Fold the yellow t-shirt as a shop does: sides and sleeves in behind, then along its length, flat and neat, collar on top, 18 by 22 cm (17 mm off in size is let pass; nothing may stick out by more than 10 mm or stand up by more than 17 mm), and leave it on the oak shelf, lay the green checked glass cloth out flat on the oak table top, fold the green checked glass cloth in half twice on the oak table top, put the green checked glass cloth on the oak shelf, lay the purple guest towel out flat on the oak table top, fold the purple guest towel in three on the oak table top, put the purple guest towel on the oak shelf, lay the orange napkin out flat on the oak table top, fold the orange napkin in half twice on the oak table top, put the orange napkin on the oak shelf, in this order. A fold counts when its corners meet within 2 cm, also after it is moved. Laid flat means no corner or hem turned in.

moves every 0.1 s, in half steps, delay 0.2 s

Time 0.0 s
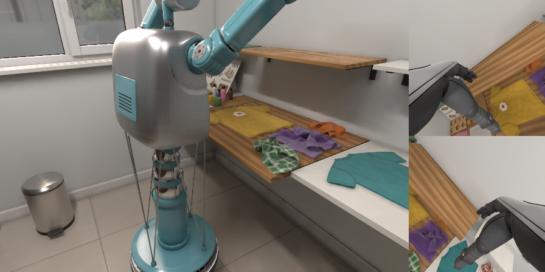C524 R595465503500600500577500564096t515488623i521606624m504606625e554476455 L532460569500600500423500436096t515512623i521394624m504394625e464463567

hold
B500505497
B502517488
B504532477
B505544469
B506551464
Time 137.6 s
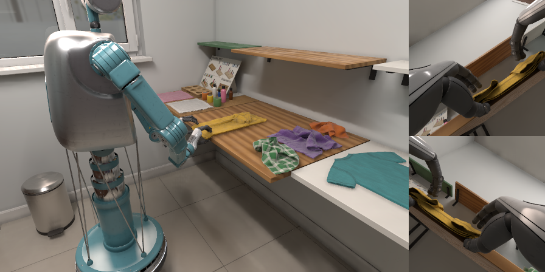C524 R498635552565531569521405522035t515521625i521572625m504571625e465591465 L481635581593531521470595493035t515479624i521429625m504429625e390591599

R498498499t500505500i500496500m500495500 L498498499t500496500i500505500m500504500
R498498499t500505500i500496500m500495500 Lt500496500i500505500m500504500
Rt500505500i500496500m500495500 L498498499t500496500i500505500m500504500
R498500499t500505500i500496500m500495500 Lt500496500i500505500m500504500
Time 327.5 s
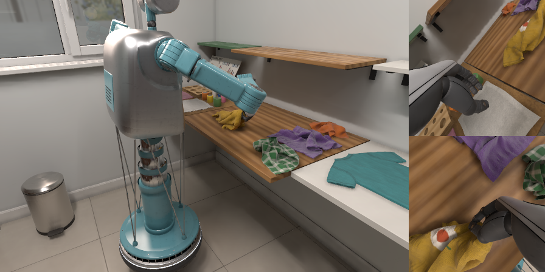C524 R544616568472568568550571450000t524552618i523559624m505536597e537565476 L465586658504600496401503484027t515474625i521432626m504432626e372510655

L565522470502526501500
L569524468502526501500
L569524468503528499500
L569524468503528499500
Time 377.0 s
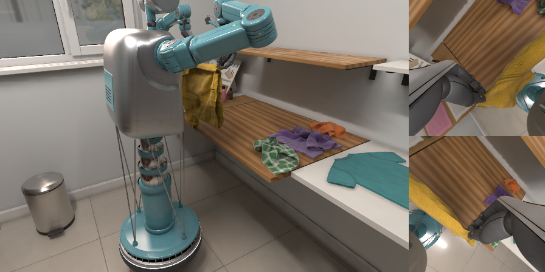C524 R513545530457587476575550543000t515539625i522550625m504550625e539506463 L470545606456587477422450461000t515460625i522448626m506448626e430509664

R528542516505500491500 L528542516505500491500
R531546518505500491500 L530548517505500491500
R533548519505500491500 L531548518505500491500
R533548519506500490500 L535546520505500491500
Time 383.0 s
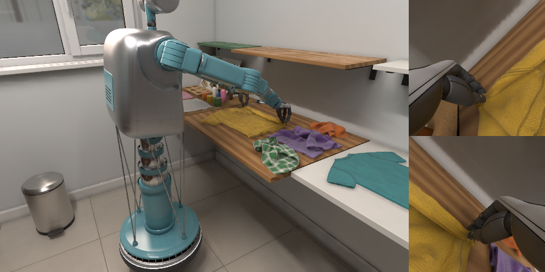C524 R604628582521597512584476548000t515539625i522549625m504550625e539556508 L561628657521597511413524456000t515460625i522448626m506449626e462558641

R490492494497500505500 L488490493497500505500e496482516
R487488490496500507500 L483486490496500507500
R485488489495500509500 L479486488495500509500
R484490488494500510500 L479488488494500510500
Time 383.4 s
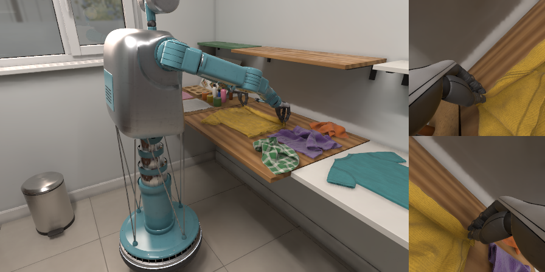C524 R602626581518598511585479549000t515539625i522549625m504550625e540555506 L559626656519598509413521456000t515460625i522448626m506449626e461556643

R482494487494500510500e510480490 L477494487496500511500
R483500490494500510500 L477500487496500511500
R481506489494500510500 L477506487494500510500
R481510489494500510500 L478512490494500510500
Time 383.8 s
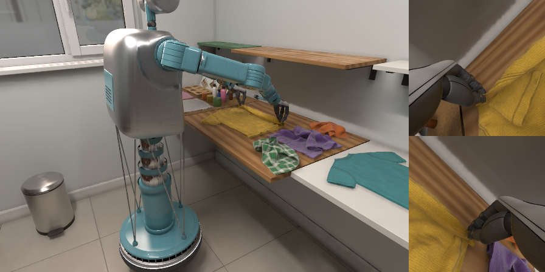C524 R598625578511599507586487549000t515539625i522549625m504550625e542551503 L554624653512599506412513455000t515460625i522448626m506449626e459553647

R484512488494500510500 L478514490494500510500
R485512489494500510500 L481512489494500510500
R486510492495500509500 L484510491495500509500
R491508495497500505500 L490506494497500505500
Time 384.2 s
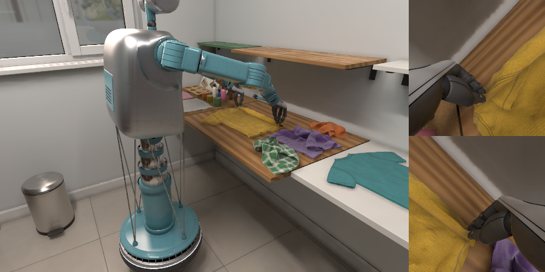C524 R594627576504600502587496550000t515539625i522549625m504550625e543550502 L549627651504600502411504455000t515460625i522448626m506449626e458552649

R495504497 L493504496498500503500
hold
hold
hold
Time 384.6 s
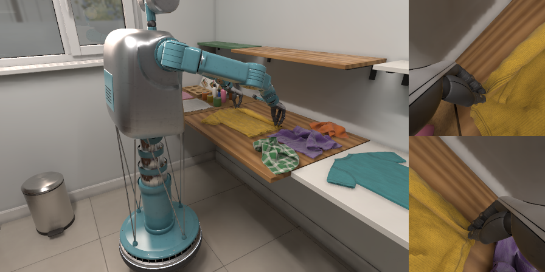C524 R592628575500600500587500550000t515539625i522549625m504550625e543551502 L547628650500600500411500455000t515460625i522448626m506449626e457552649

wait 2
R498496499499500502500 L498496499
R497492498 L497490498
R493482496499500502500 L493480496499500502500
R488472493498500503500 L490472494500500504500
R485462489497500505500 L486464492497500505500
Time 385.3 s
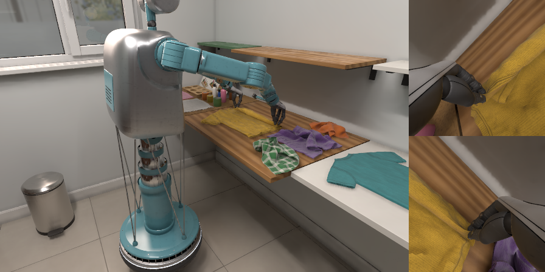C524 R592627575500600500587500550000t515539625i522549625m504550625e543550501 L546626649500600500411500455000t515460625i522448626m506449626e457552650

R484456491497500505500 L484460491497500505500e490470517
R483456490497500505500 L483458493497500505500
R481458489497500505500e508468482 L483458490497500505500
R480462486497500505500 L479462488497500505500
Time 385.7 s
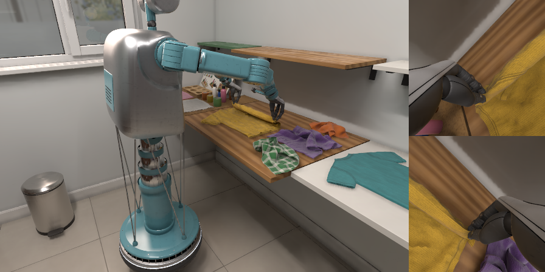C524 R588619573497600498587504550000t515539625i522549625m504550625e545545497 L543619647497600498411496455000t515460625i522448626m506449626e455547653

R476466486496500507500 L476466486498500508500
R469474482495500509500 L470474483497500510500
R465478480495500509500 L466478479495500509500
R463480479495500509500 L462482478494500510500
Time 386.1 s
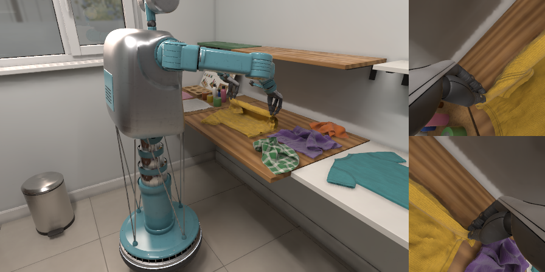C524 R583611570492600496586509550000t515539625i522549625m504550625e546540492 L538611645492600496411491455000t515460625i522448626m506449626e452542656

R462482478494500510500t506540478 L462482478494500510500
R463486479494500510500 L465486480495500509500
R467490481495500509500 L467488481496500507500
R472498484e501488489 L472498484496500507500
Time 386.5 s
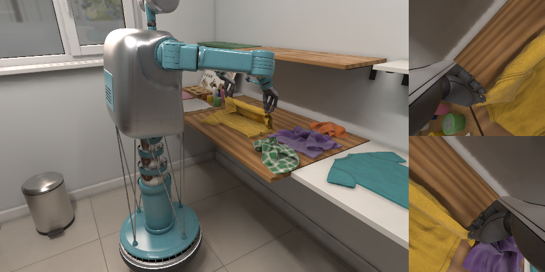C524 R575607565486599492586516549000t515539625i522549625m504550625e547537487 L530607640486599492412484456000t515460625i522448626m506449626e448540659

R477506487498500503500e500494491 L479506488
R484514491 L484516491
R490520494 L488520493e497502501
R497522498 L497520498
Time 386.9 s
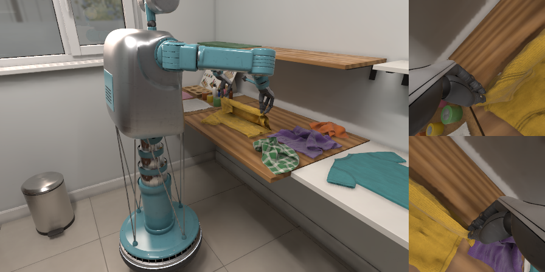C524 R569607562482598490585520549000t515539625i522549625m504550625e547535484 L524607637482598491412480456000t515460625i522448626m506449626e446539660

R503520502 L505518503501500498500
R514516508502500497500 L514518508
R523514513503500495500 L522516515502500497500
R528514516503500495500 L526512515503500495500
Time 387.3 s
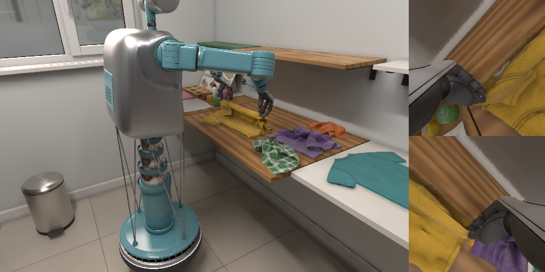C524 R569611562482598490585520549000t515539625i522549625m504550625e546537484 L524611637483598491412480456000t515460625i522448626m506449626e446540660

R528512516503500495500 L528512516503500495500
R528512516503500495500 L528512516503500495500
R526514515503500495500 L526514515503500495500
R524516514503500495500 L524516514504500493500
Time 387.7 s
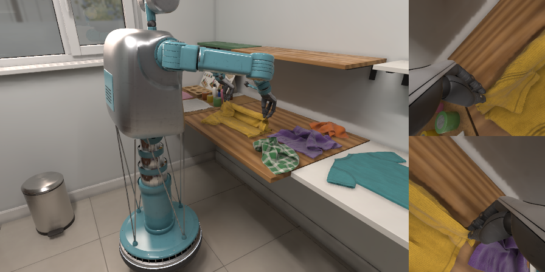C524 R575614565486599492586516549000t515539625i522549625m504550625e546539487 L530614640486599493412484456000t515460625i522448626m506449626e448542658

R524516514504500493500 L524516514504498493500
R523516513504500493500 L523516513504500493500
R521516512504500493500 L521518512504500493500
R521516512504500493500 L521518512504500493500
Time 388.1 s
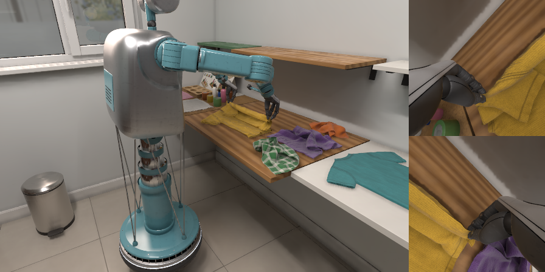C524 R580617568490599495586511549000t515539625i522549625m504550625e546542491 L535617643490599495411489455000t515460625i522448626m506449626e451545656

R521518512504500493500 L521516512502500492500
R521518512504500493500e497508517 L521518512503500495500
R519518511503500495500 L518518513503500495500
R519516511503500495500 L517518510503500495500
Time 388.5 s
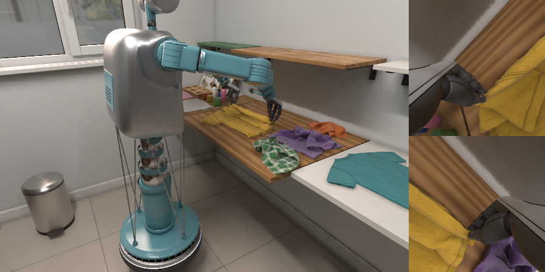C524 R585621571495600497587506550000t515539625i522549625m504550625e545545494 L540621646495600497411494455000t515460625i522448626m506449626e453548654

R516518509 L516518512e513506489
R516518509502500497500 L516518509502500497500e514506487
R516520509502500497500 L516518509502500497500e511508488
R514518508 L514518508502500497500
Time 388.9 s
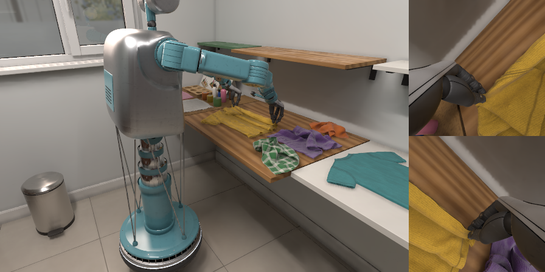C524 R589625573498600499587502550000t515539625i522549625m504550625e544547498 L544625648497600499411497455000t515460625i522448626m506449626e455550652

R512514507501500498500 L512516507
R509508505501500498500 L509508505501500498500
R505506503 L505504503
hold
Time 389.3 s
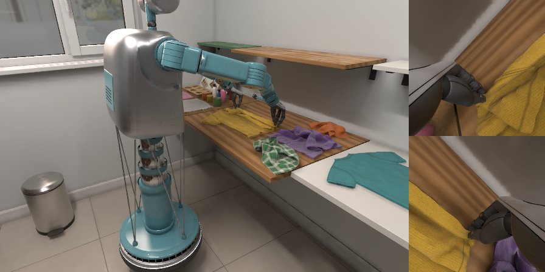C524 R592628575499600500587500549000t515539625i522549625m504550625e543550501 L547628650499600500411499455000t515460625i522448626m506449626e458552649

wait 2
L500500500
hold
R502500501501500498500 L502500501
R503498502 L503500502501500498500
R507498504502500497500 L509496505502500497500
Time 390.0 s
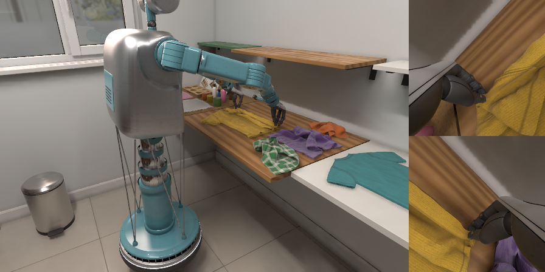C524 R592629575500600500587500550000t515539625i522549625m504550625e543551502 L547629650500600500411500455000t515460625i522448626m506449626e458552648

R512494507503500495500 L516494509504500493500
R517492510505500491500 L521492512503500490500
R521492512506500490500 L524492514504500489500
R522494515506500490500 L526494515506498490500
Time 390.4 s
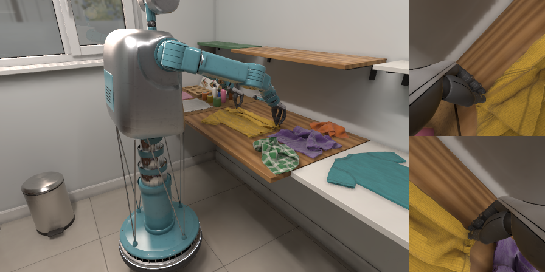C524 R594628576502600501587497550000t515539625i522549625m504550625e542551503 L549628651503600502411503455000t515460625i522448626m506449626e459553648

R523498516507500488500 L528498516506498490500
R526502515507500488500 L528502516507500488500
R526506515507500488500 L526506515507500488500
R524508514506500490500 L524508514504500489500
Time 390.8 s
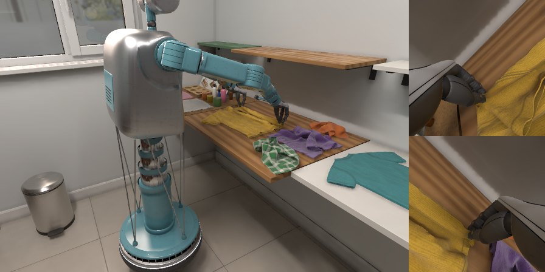C524 R599627579510599506586488549000t515539625i522549625m504550625e541552505 L555627654510599505412511455000t515460625i522448626m506449626e461554645

R521512512504500493500 L521512512502500492500
R516512509503500495500 L515512511503500495500
R509508505 L509508505
R503506502 L503504502
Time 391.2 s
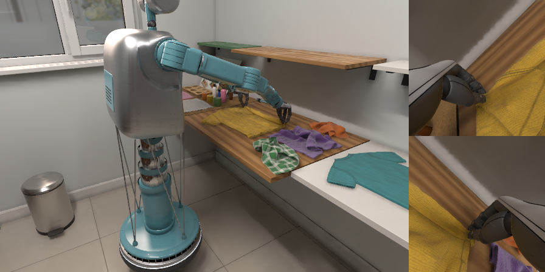C524 R604628582517598510585480549000t515539625i522549625m504550625e539556510 L560629657517598508413519456000t515460625i522448626m506449626e464557641

hold
hold
hold
hold
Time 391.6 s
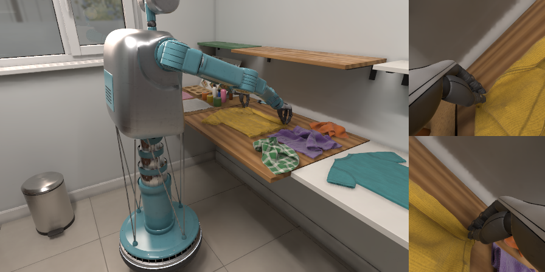C524 R606630583518598511585479549000t515539625i522549625m504550625e537557512 L562630658519598509413521456000t515460625i522448626m506449626e465558639

Lt505463481i497523488m499512493
Lt503482491i498508495m498501496
Lt501505498i499490499m497489499
Lt500514499i500485500m497486500
Lt501517500i500484500m498485501
Lt500513501i500490501m499492501
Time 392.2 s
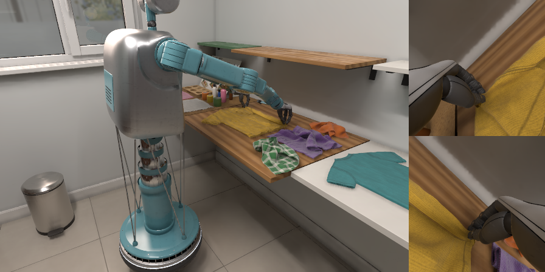C524 R606630583518598511585479549000t515539625i522549625m504550625e537557512 L562630658519598509413521456000t514460624i521446625m506445624e465558639

Lt500504500i500497500m499497500
Li500501500
Lm500501500
hold
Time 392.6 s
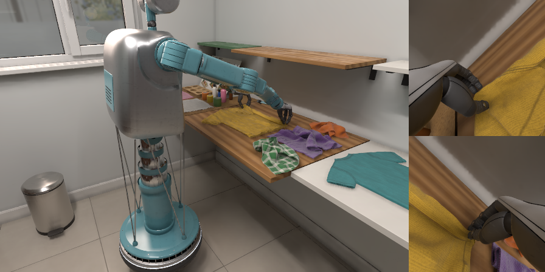C524 R606630583518598511585479549000t515539625i522549625m504550625e537557512 L562630658519598509413521456027t515475624i521432625m504432625e465558639

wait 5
L500498500i500499500m500499500
L500494500499498502500
L498484499497496505500
L495478493496494507500
L491476488495490509500
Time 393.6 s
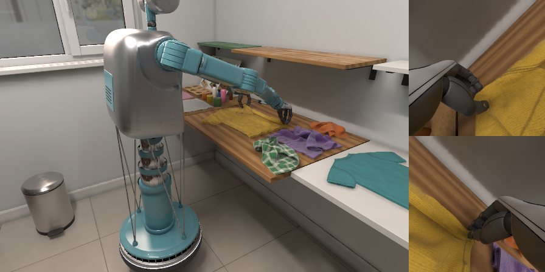C524 R606630583518598511585479549000t515539625i522549625m504550625e537557512 L561629658518598509413520455027t515474624i521432625m504432625e465558639

L488478481495486509500
L484486475495482509500e502482505
L483492470493480508500
L482498467493480508500
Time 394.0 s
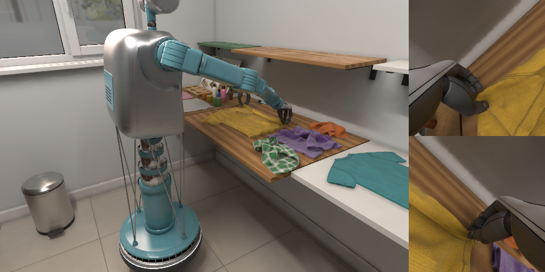C524 R606630583518598511585479549000t515539625i522549625m504550625e537557512 L559624655511599507416513447027t515474624i521432625m504432625e465554641

L480500466493478508500
L480500466494478506500
L480498466496480507500
L480500470496482507500
